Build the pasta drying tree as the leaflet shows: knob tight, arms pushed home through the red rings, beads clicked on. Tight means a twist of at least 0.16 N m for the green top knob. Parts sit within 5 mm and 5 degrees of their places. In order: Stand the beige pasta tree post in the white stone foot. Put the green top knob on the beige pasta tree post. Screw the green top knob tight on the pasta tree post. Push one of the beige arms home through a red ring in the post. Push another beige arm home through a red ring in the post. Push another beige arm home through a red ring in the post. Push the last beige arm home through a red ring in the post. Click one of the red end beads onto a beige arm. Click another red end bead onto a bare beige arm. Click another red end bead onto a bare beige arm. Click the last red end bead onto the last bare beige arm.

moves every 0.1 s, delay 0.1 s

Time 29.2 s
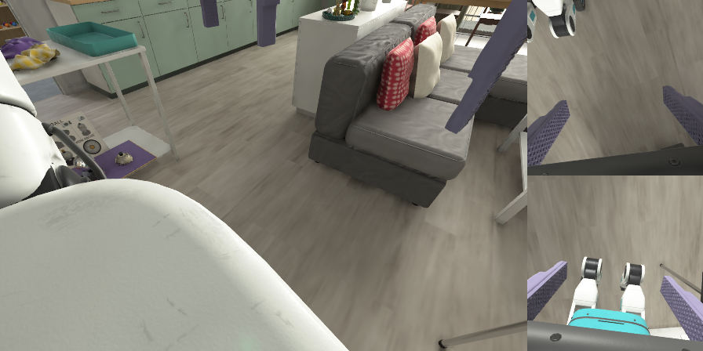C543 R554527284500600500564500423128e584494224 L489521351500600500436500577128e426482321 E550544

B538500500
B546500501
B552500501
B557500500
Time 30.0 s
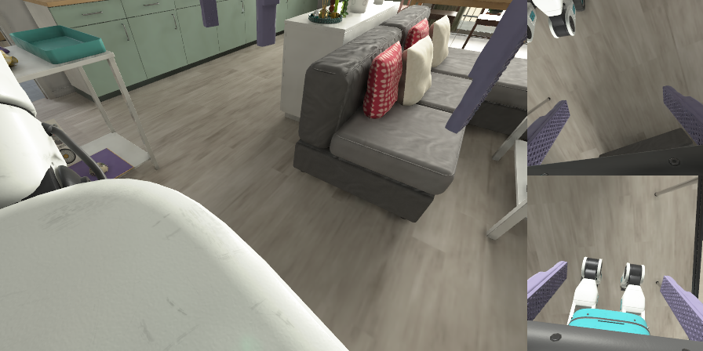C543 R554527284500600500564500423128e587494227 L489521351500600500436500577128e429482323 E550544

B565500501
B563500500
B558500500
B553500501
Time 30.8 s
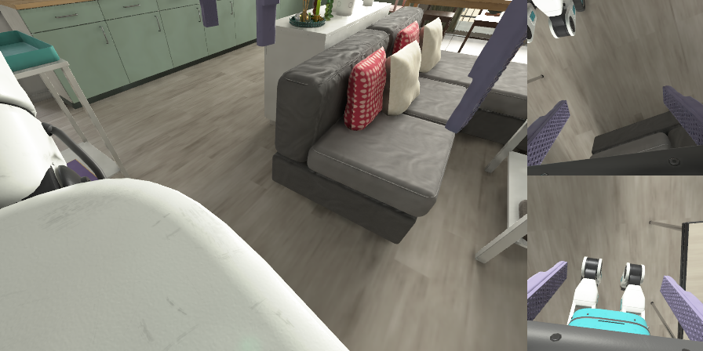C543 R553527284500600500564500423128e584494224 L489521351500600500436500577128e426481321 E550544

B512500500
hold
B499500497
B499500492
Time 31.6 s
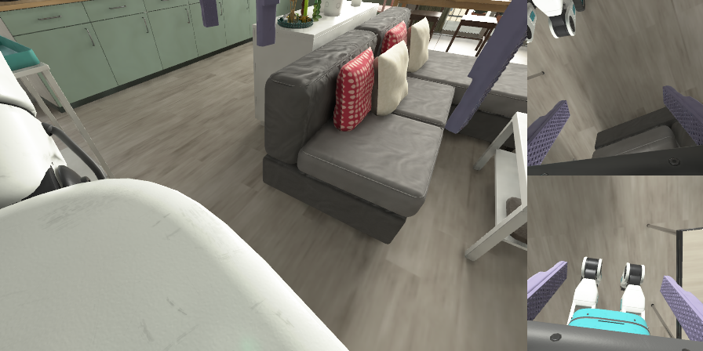C543 R553527284500600500564500423128e584494224 L489521351500600500436500577128e426482321 E550544

B500500470
B500500465
R500500499 B500500461
B500500457
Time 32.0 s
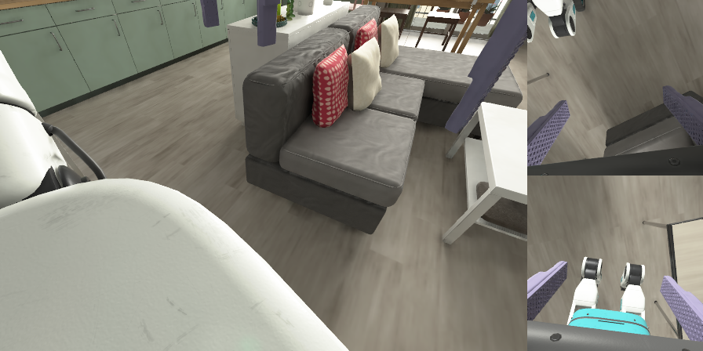C543 R554527284500600500564500423128e584494224 L489521351500600500436500577128e426481321 E550544

B500500453
B500500449
B500500445
R501500500 L501500500 B500500442
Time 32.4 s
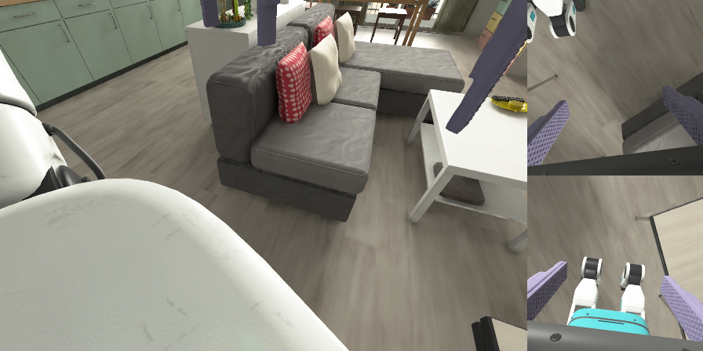C543 R554527284500600500564500423128e584494224 L489521351500600500436500577128e426481321 E550544

B500500439
B500500436
B500500432
B500500430
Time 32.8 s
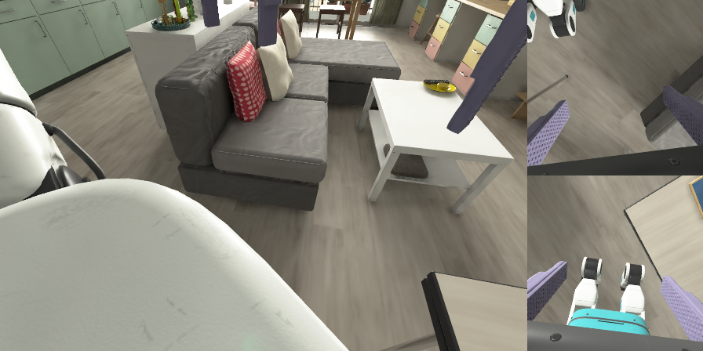C543 R554527284500600500564500423128e584494224 L489521351500600500436500577128e427481321 E550544

B500500428
B500500425
B500500423
B500500421
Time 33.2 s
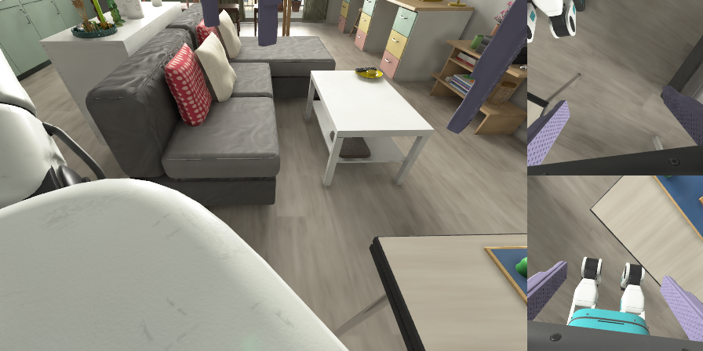C543 R554527284500600500564500423128e584494224 L489521351500600500436500577128e427481321 E550544

B500500420
B500500419
B500500418
B500500416
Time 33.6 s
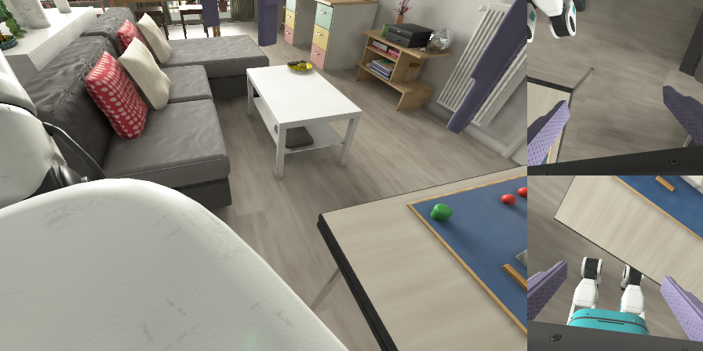C543 R554527284500600500564500423128e584494224 L489521351500600500436500577128e427481321 E550544

R500500499 B500500416
B500500416
B500500416
B500500416
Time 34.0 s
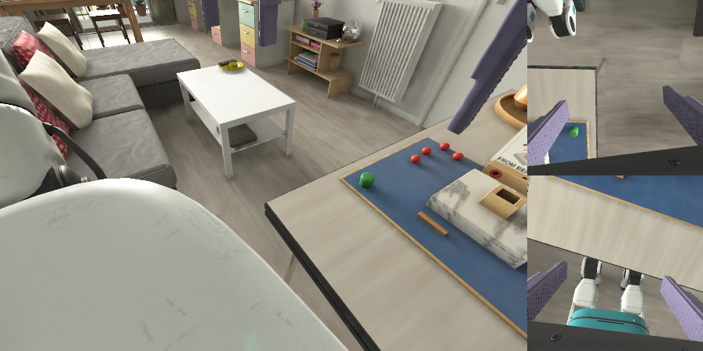C543 R554527284500600500564500423128e584494224 L489521351500600500436500577128e427481321 E550544

B500500416
B500500417
B500500418
B500500419
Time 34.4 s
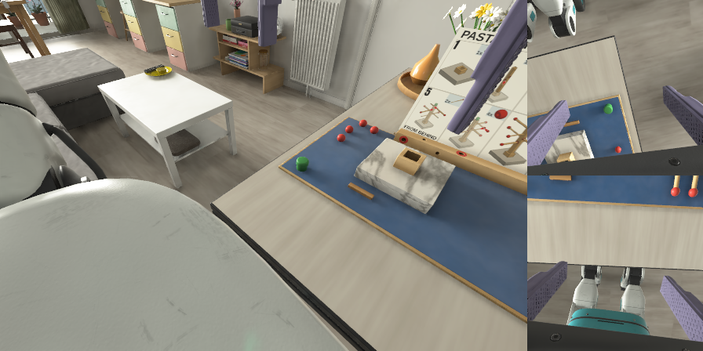C543 R554527284500600500564500423128e584494224 L489521351500600500436500577128e427481321 E550544

B500500420
B500500422
B500500425
B500500427
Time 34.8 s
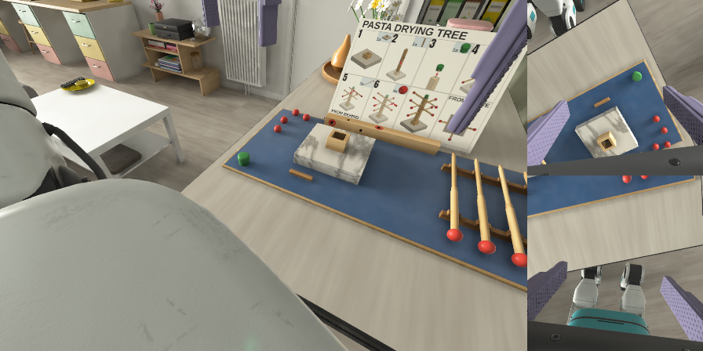C543 R554527284500600500564500423128e584494224 L489521351500600500436500577128e427481321 E550544

B500500429
B500500431
B500500434
B500500438
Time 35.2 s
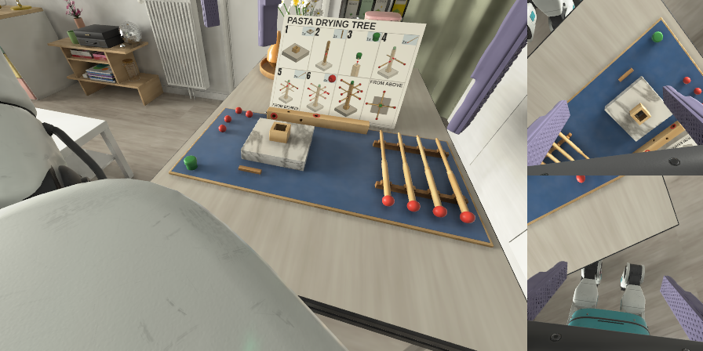C543 R554527284500600500564500423128e584494224 L489521351500600500436500577128e427481321 E550544

B500500441
B500500444
B500500447
B500500451
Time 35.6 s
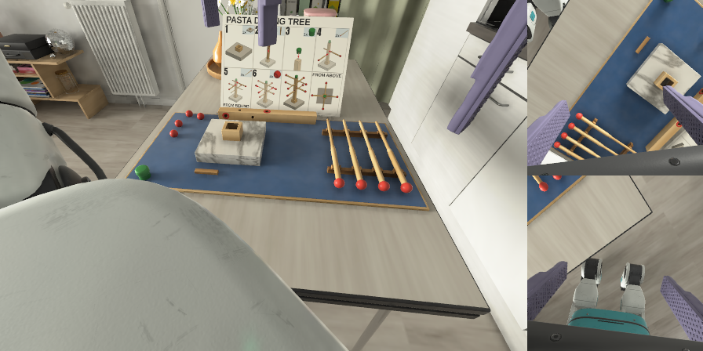C543 R554527284500600500564500423128e584494224 L489521351500600500436500577128e427481321 E550544

R499500501 B500500455
L499500500 B500500459
B500500463
B500500468
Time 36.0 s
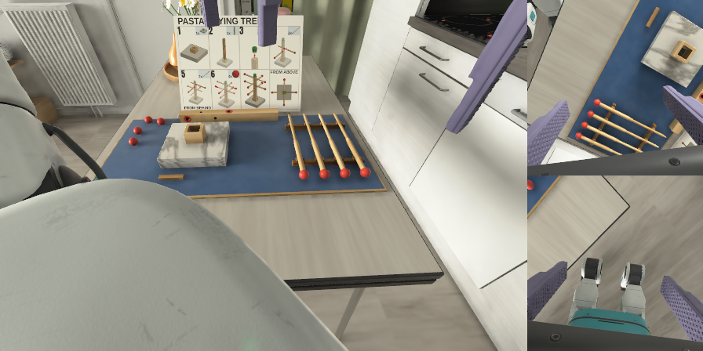C543 R554527284500600500564500423128e584494224 L489521351500600500436500577128e426481321 E550544

B500500472
B500500476
B500500481
B500500486
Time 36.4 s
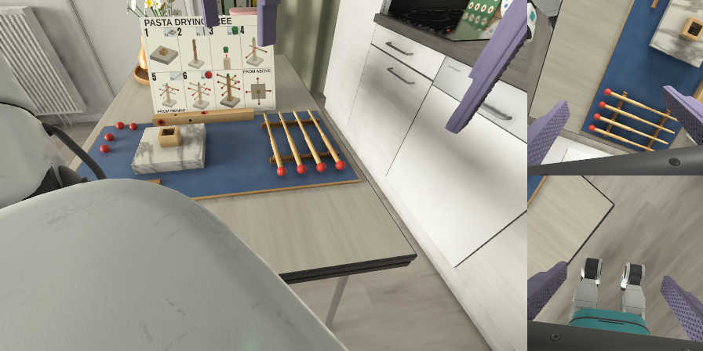C543 R554527284500600500564500423128e584494224 L489521351500600500436500577128e426481321 E550544

L499500500 B500500490
B500500494
hold
hold
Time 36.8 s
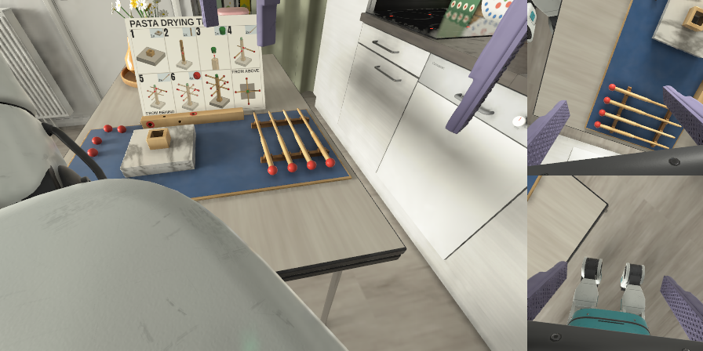C543 R554527284500600500564500423128e584494224 L489521351500600500436500577128e426481321 E550544

hold
E493489
E483473
E478465
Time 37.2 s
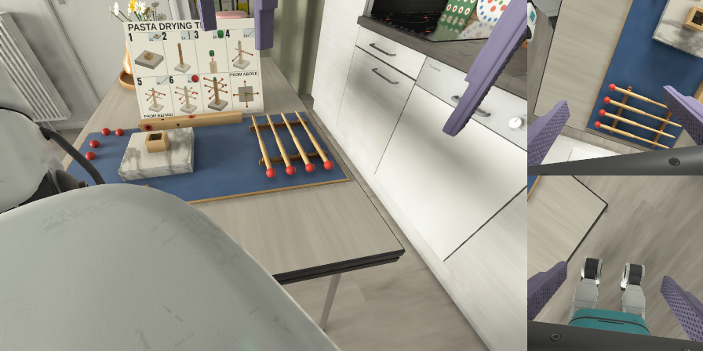C542 R553528284500600500565500424128e584494225 L487522351500600500435500576128e425482319 E549543

E483472
hold
hold
hold
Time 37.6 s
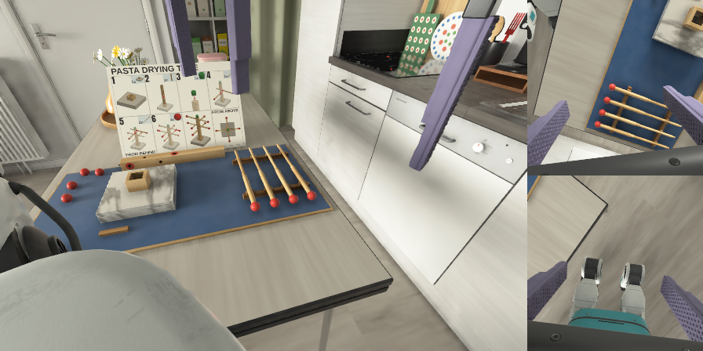C535 R549530287500600500570500429128e584496229 L479524348500600500430500571128e419484313 E545536

hold
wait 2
L498504502500496499460
L495509506499491497460
L490515511498484494460
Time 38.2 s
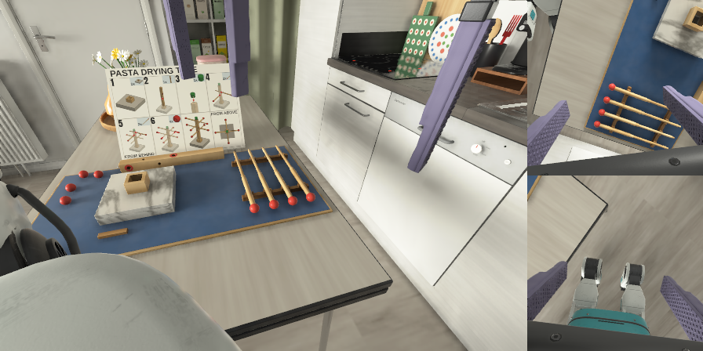C535 R549530287500600500570500429128e584496230 L479525349501600500428500569128e418485313 E545536

L486521515497478492460
L483525518495474491460
L482527521494472491500
L482527523494472492500
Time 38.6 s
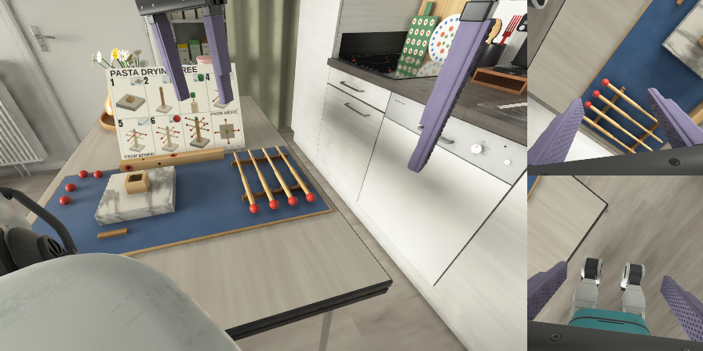C535 R549530287500600500570500429128e584496230 L473533355513599497410513543078e409494315 E545536

L481526524494472493500
L481525525493472493500
L481525526492472493500
L481526527492472493500e489524501
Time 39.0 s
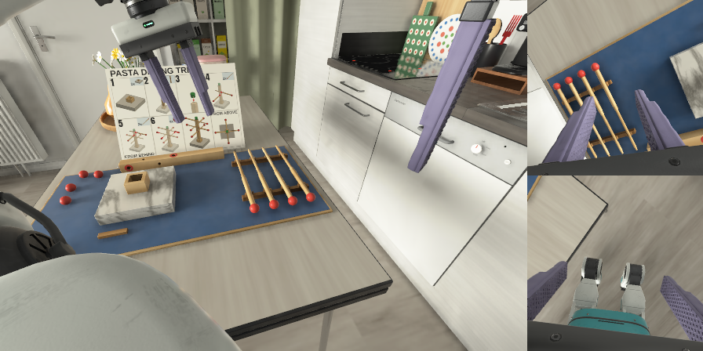C535 R549530287500600500570500429128e584496230 L465545366527596495404527499054e400509317 E545536

L481526528492473494500
L481525529491473494500
L482525530491472494500
L482525531491472494500
